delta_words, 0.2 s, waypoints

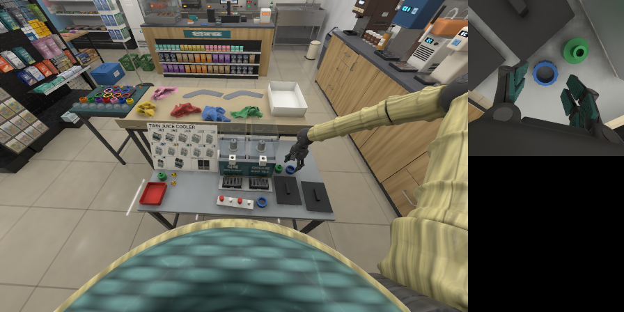R 363 775 576, -1 100 0, -51 0 86, 72. Base. Head 1 50. Camera 850, 0 77 64, 100 0 0

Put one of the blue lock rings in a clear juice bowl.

R right 2 down 38 B500500500
